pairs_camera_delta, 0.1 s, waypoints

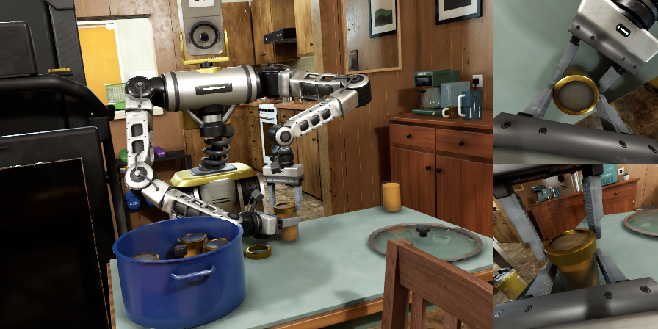R 114 161 1347, 76 -2 65, 65 8 -75, 66. L 115 121 1344, 9 98 19, -85 -3 52, 71. Base. Camera 492, -9 -98 -18

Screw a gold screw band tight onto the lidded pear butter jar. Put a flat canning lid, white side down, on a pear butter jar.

R: position x=+0 y=+0 z=+0 rotation rx=-0.2 ry=+0.0 rz=-0.1 grip=-6 | L: position x=+0 y=+1 z=-1 rotation rx=+5.1 ry=+54.9 rz=+10.2 grip=-17 | base forward=+0 left=+0 turn_left=+0.0
